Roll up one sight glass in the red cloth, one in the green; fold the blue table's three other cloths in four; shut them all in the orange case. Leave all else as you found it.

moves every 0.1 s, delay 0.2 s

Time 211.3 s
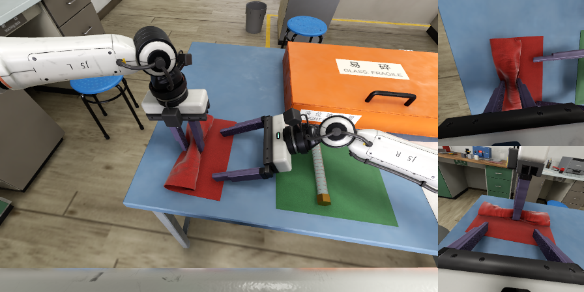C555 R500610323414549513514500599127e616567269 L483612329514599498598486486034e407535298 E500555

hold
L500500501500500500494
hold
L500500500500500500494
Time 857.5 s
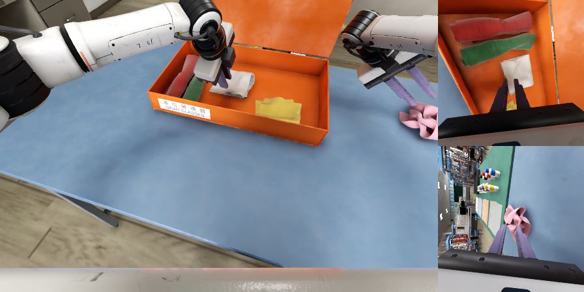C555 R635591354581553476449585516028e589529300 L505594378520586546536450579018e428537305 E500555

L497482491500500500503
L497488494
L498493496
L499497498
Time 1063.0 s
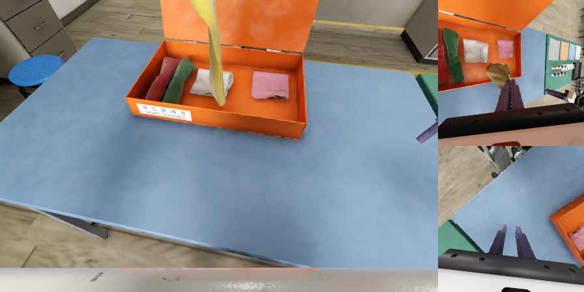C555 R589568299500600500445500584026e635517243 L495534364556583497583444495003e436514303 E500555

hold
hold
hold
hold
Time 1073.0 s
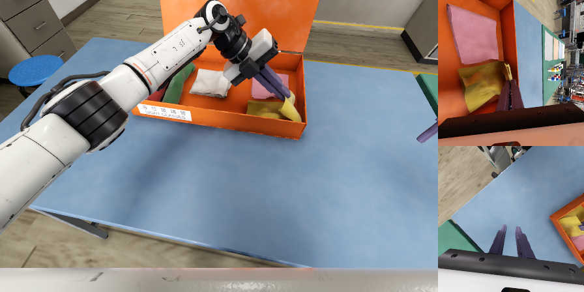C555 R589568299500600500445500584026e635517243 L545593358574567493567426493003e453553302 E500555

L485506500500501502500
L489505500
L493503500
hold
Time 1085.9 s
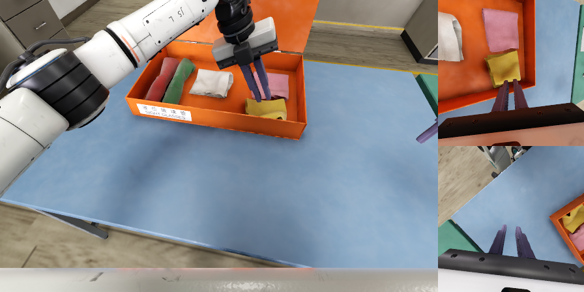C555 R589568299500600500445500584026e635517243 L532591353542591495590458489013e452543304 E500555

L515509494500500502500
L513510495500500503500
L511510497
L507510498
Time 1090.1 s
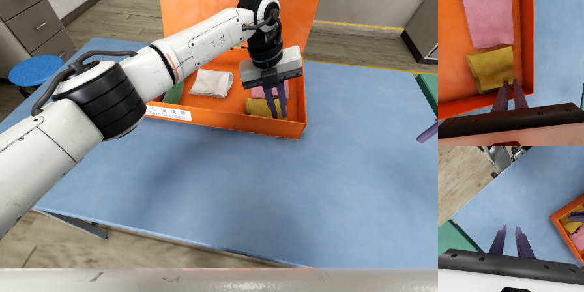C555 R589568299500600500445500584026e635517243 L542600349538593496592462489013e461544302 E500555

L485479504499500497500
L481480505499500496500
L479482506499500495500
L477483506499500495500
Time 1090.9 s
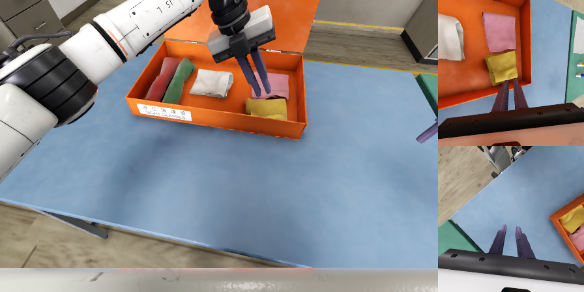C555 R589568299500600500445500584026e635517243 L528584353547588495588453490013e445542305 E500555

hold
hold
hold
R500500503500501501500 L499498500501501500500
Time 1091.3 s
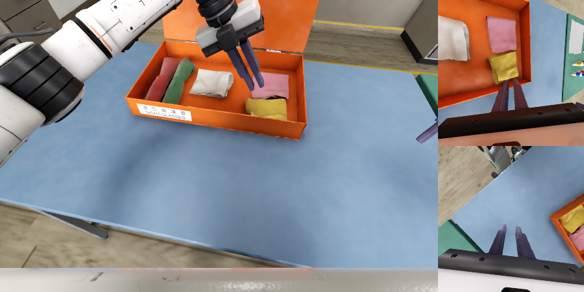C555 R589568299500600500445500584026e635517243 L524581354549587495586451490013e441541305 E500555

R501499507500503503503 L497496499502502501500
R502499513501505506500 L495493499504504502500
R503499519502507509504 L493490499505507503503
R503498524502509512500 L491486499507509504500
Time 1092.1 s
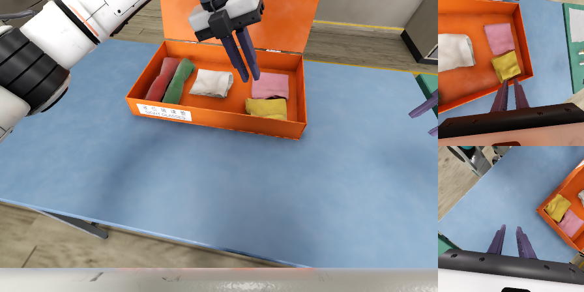C555 R591566312480598504461488591030e635518243 L519573353543590499586459470016e438537306 E500555

R504497530502510513500 L490483498509510504500
R504497530502511514500 L489483498508510504500
R504496530503511514504e498497506 L489483499508510505503
R503497530503511513500 L490483500509511505500
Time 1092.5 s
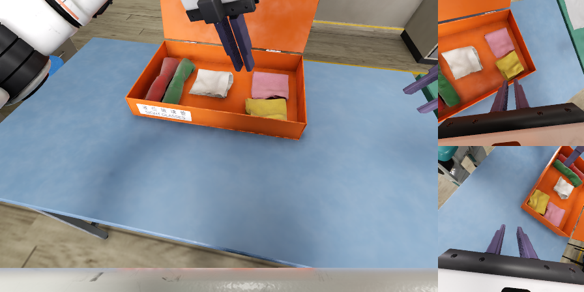C555 R593565325461592511479480596033e635518246 L515566352537593506583470452016e435532306 E500555

R501497530502511513500 L490483500510511505504
R499499530502511513500 L490483502510511505500
R498499530503511513504 L491483503510511505500
R498499530502511514500 L491483503510512505500
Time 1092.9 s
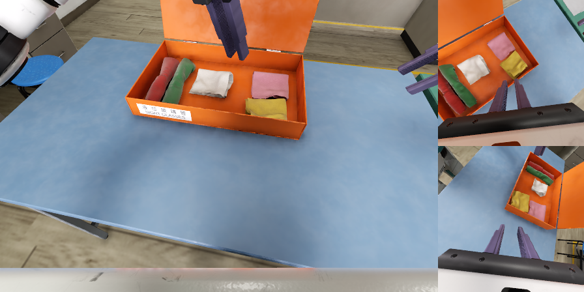C555 R594564338446582521500476597037e634517249 L510558352532594514575484436020e432527305 E500555

R497499530502511514500 L491483503510512505500
R497499530502511513500 L491483504510512505500
R497499530502511513504 L491483504510512505503
R498499530503511513500 L492483503510512505500
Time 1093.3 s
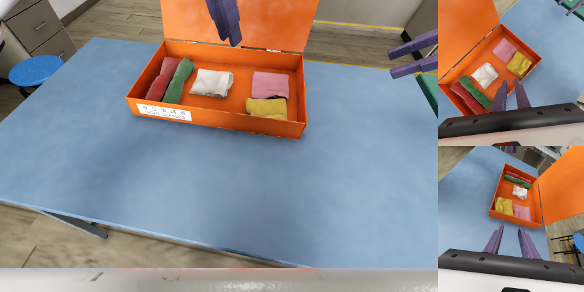C555 R592563352435568533521475595041e632519254 L506551354528593523563500422020e429522304 E500555

R498499531503511513500 L492483504510512505504
R498498530502511514500e496505512 L492483504511512505500
R498498530502511514500e496506512 L492483504511512505500
R497499531502511513500e495508512 L492483505510511505500e494495498
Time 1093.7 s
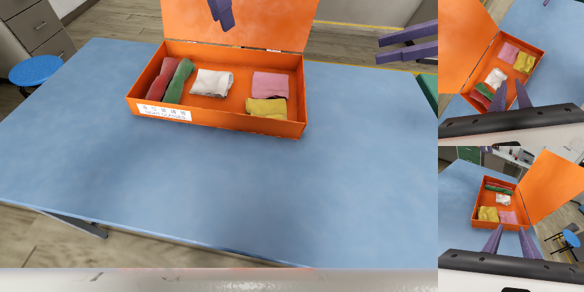C555 R591563365429553546541478589045e631522259 L502543356526591533547518414024e426518303 E500555

R496500531502511513504e495511512 L493484507510511505500
R493499532502511514500e494511512 L493484511510511505500
R491499532502511514505 L493484514510511505503
R489499532502511513500 L494485515510511505500
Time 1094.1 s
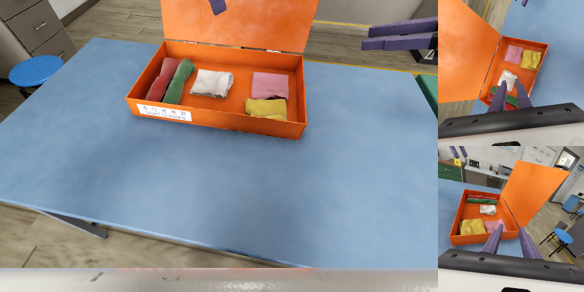C555 R590563378428537558558487580045e629526265 L499536358526587543530535411024e423516302 E500555

R488499532502511513500 L495486516510511505500
R488498532502511513500 L495486517509511505500
R488498532502511513500 L495486517509511505500
R488499532502511514500 L495486517510511504500
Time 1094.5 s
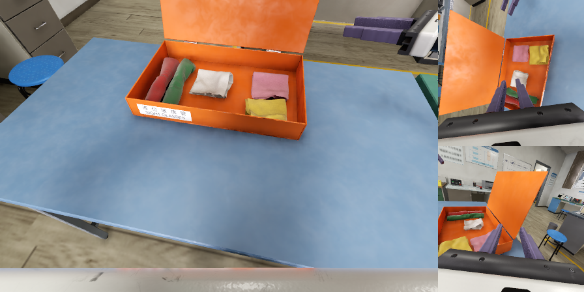C555 R585562393432521570572498570050e625531271 L497530365527582551511550414027e421514301 E500555

R489500532502511514503 L495486516510511504500
R490500528502510512500 L496487514509510504500
R492499523502509510500 L496489512507508503500
R495499516501506507500 L497492509505505502500
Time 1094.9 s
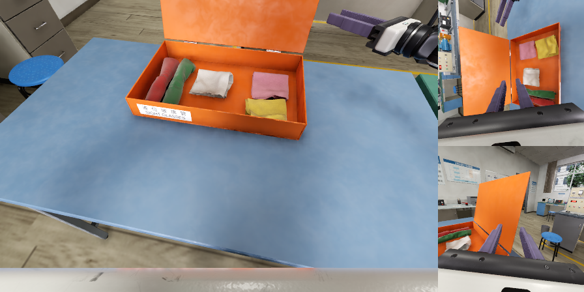C555 R579562408443505582582514556050e618541279 L494523373531575558492563422027e419512300 E500555

R497500510501504504500 L498495506504503502500
R499500505 L500498502502502501500
hold
L500500500
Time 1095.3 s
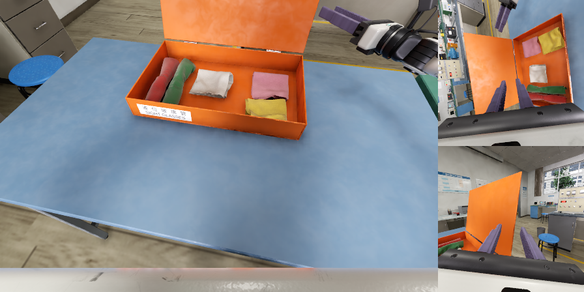C555 R578562413448500585584519551053e615545282 L493521376533573560485567427027e419512300 E500555

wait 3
R499500501
R498500503
R496500504
R496500504
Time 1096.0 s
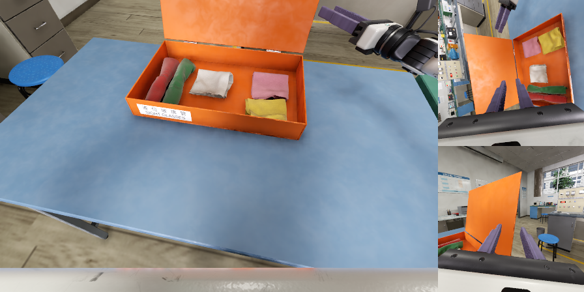C555 R578562413448500586584519551053e615545282 L493521376533573560485567427027e419512300 E500555

R496500505e495496505
R497500505
R497499505
R497500504
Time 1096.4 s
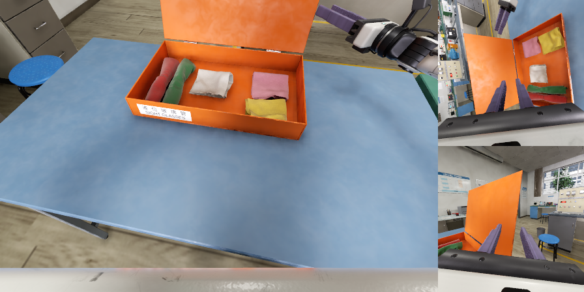C555 R576562415448500585584519551053e613545284 L494521376533573560485567427027e419512300 E500555

R497500505
R497500505
R496500505
R496500504
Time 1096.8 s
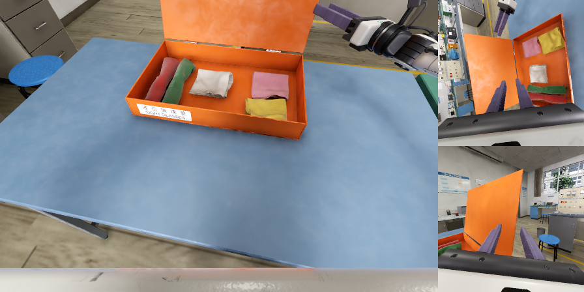C555 R575562417448500585584519551053e610544286 L494521376533573560485567427027e419512300 E500555

R497500504
R497500505
R496500505
R497500505500500499500
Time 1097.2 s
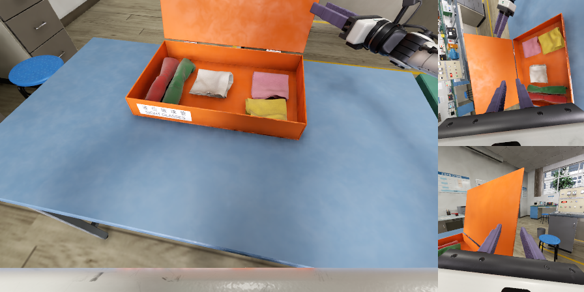C555 R573562419448500585584519551053e608545288 L494521376533573560485567427027e419512300 E500555

R497500504
R497500504
R497500505
R497500505
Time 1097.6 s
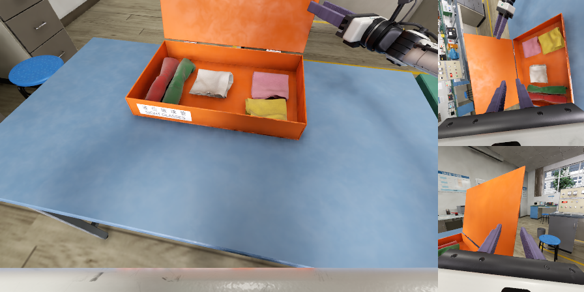C555 R572562421448500585584518551053e605545290 L494521376533573560485567427027e419512300 E500555

R496500505
R497500505
R497500505
R497500505
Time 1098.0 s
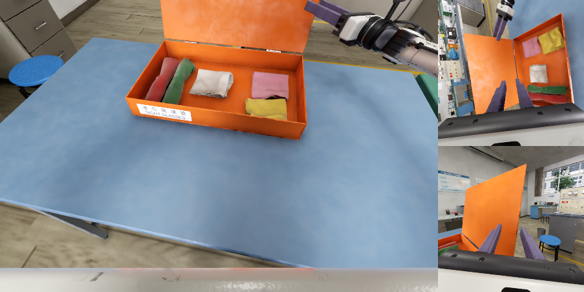C555 R570562423448500585584518551053e601545293 L493521376533573560485567427027e419512300 E500555

R498500505
R497500505
R497501505
R497501505
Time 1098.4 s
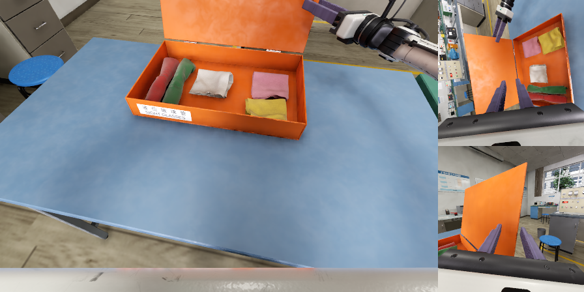C555 R569562425448500585584518551053e597545295 L493521376533573560485567427027e419512300 E500555

R498500504
hold
hold
hold
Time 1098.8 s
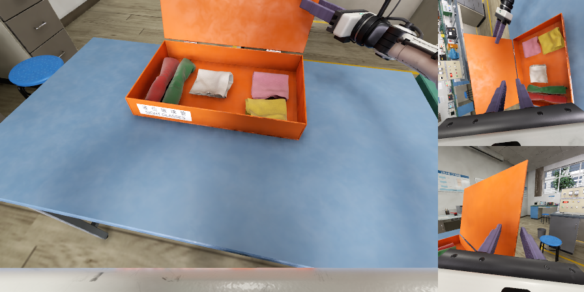C555 R568562427448500585584518551053e594545297 L493521376533573560485567427027e419512300 E500555

R501500500500500500484
R500500499
R500499497501500499500
R500497496502499498500
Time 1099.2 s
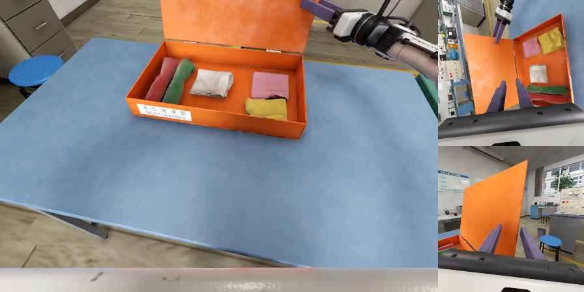C555 R568562427448500585584518551053e594545297 L494521376533573560485567427027e419512300 E500555

R498496494502498497500
R497495493502497497500
R497494492502497497500
R496494493502498497500
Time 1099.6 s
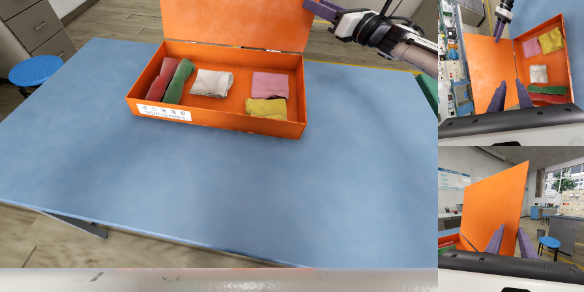C555 R568561425447500585584514552037e597545295 L493521376533573560485566427027e419512300 E500555

R496494492503498497500
R495494492503497497497
R495494491503497497500
R495494491503497497500
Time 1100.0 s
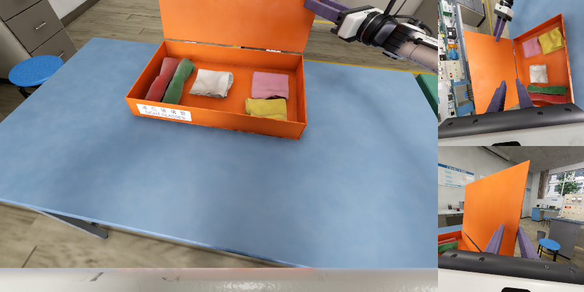C555 R568560423445500584583509555037e601544293 L493521376533573560485566427027e419512300 E500555

R495495493502497497500
R495495496502498498500
hold
R496497498
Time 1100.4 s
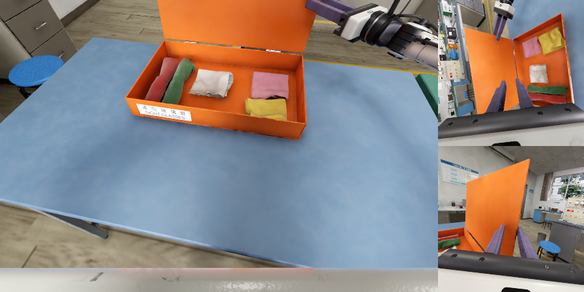C555 R567558420443500582582503557035e605543291 L493521376533573560485566427027e419512300 E500555

hold
hold
R496497498501498499500
R495497496501498498497
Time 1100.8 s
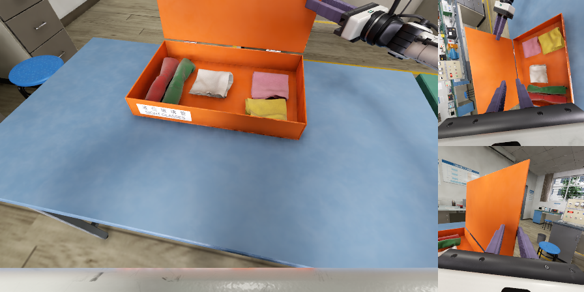C555 R567558419443500582582503557035e605543290 L493521376533573560485566427027e419512300 E500555

R494496494502497498500
R493495491503496497500
R492495490503496496500
R492494489504495495497
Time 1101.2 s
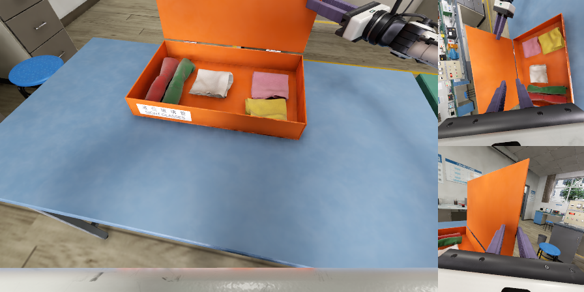C555 R567557418441500580580500559033e606543290 L493521376533573560485566427027e418512300 E500555

R493494488504495495500
R494495487505495495500
R494496486506495495500
R496498485505496495497
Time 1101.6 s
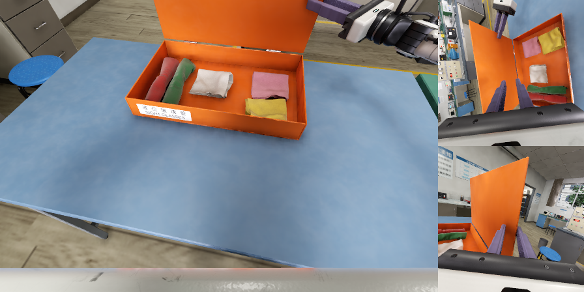C555 R565556413436501577577491564030e609541288 L493521376533573560485566427027e419512300 E500555

R496499485505496494500
R497499486505496494500e508495493
R498500486506496494500
R498501486506496494497
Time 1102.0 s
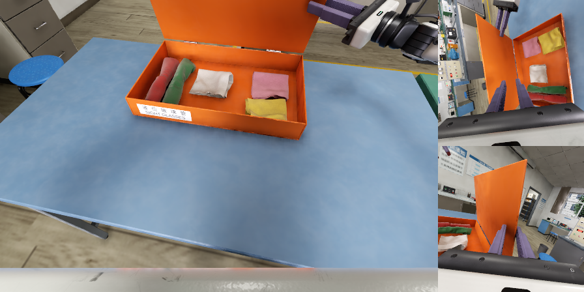C555 R563555407432500573571479567027e613541284 L494521376533573560485567427027e419512300 E500555

R498502486506496494500
R498501487506497494497
R498503487506497494500
R498502487506497495500
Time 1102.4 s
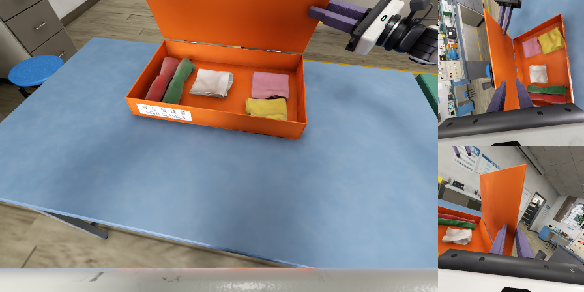C555 R562556400427500568564465568023e617541281 L493520376533573560485566427027e419512300 E500555

R498501486506497495500
R499502487506497495500
R498504489506496496500
R499504490506496496500
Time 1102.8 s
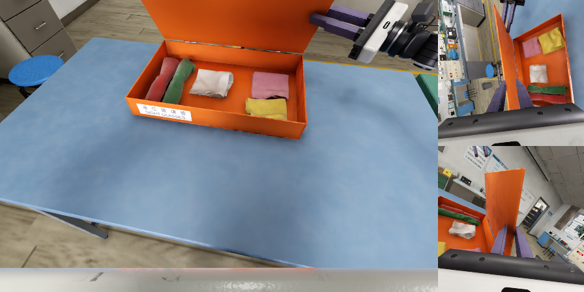C555 R561557395424500565558455568021e619541278 L494520376533573560485567427027e419512300 E500555

R499504491505497496500
R499504491505497496500
R498504491505497496500
R498503492505498496500
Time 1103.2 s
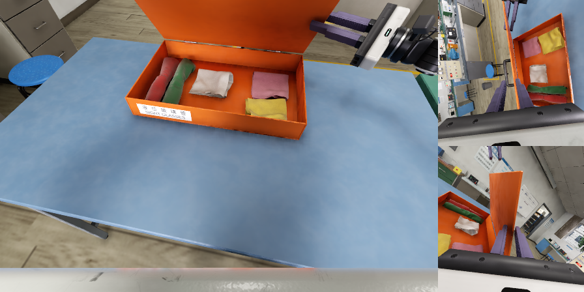C555 R561558391421500561552446567021e620543276 L494520376533573560485567427027e419512300 E500555

R499502493504498497500
R499501496
R500500499501499500500
hold
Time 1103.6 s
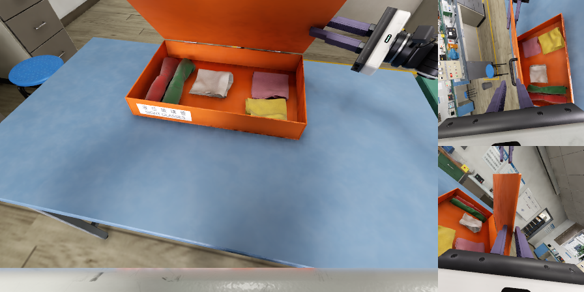C555 R560560387419501558546439565022e621543275 L493520376533573560485567427027e419512300 E500555

R500500500
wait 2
L501503502499500500500
L503507505498500500497
L505512509496500501500
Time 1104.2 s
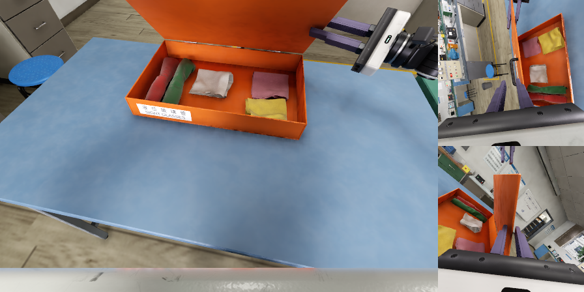C555 R560560387418500558546439565021e621544275 L493520376533573560485567427027e419512300 E500555

L506516511495500501500
L507517512495500501500
L507517512495500501500
L507515511496499501500
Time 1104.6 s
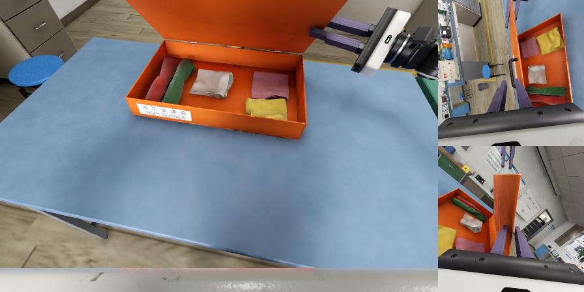C555 R560560387418500558546439565022e621544275 L495525379533577556485562423024e423512301 E500555

L505512509
L504510507500500500500
L503509506
L504508505
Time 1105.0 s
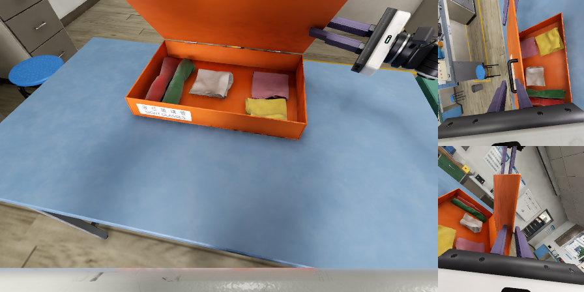C555 R560560387418500558546439565022e621544275 L498532384531580551485557420024e430513303 E500555

L503508505
L503509506
L503509506
L504508505
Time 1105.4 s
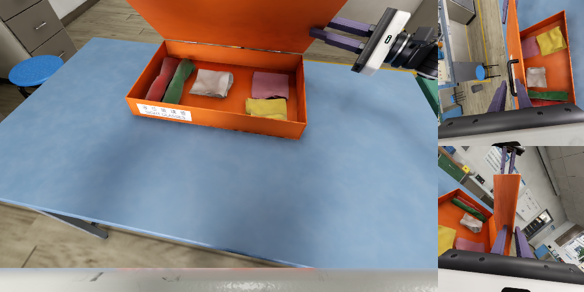C555 R560560387418500558546439565022e621544275 L500535386531580551484558420024e431515303 E500555

L503507505
L502506504
L501504503
L501502501
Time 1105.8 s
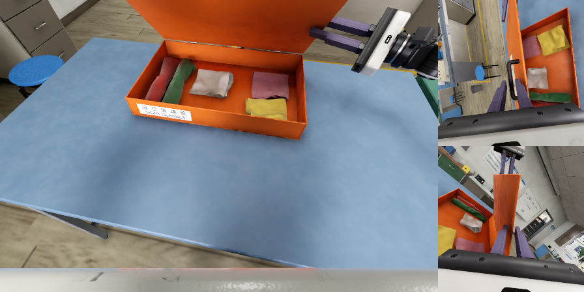C555 R560560387418500558546439565022e621544275 L501539389531580551484557420024e434517304 E500555

hold
R500500500500501500497 L500500500
hold
R500500500500500500500
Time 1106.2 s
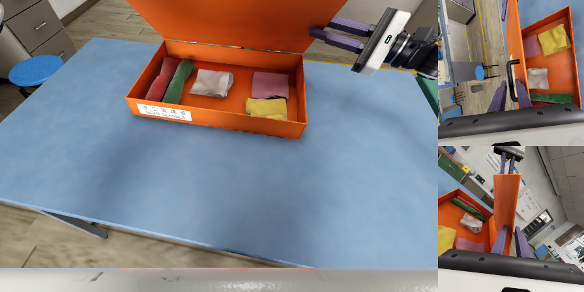C555 R560560387418500558546439565022e621544275 L502540389531580551484558420024e434517304 E500555

hold
hold
hold
L500500500500500500492
